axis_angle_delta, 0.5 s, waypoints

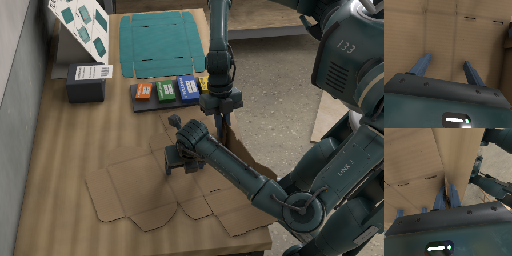R 376 -65 30, -5 22 -97, -97 -24 -1, 11. L 500 51 18, 6 -44 -90, -99 -13 0, 79. Base. Camera 587 1024 970, -8 -76 -64, -99 12 -2

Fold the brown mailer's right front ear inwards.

right position: 0.0 0.0 -0.2; rotation: 0.02 0.26 0.96 0.5; gripper: 0.6
left position: -0.2 0.0 0.4; rotation: 0.85 0.15 -0.51 0.6; gripper: 8.0
base: 0.0 0.0 0.0
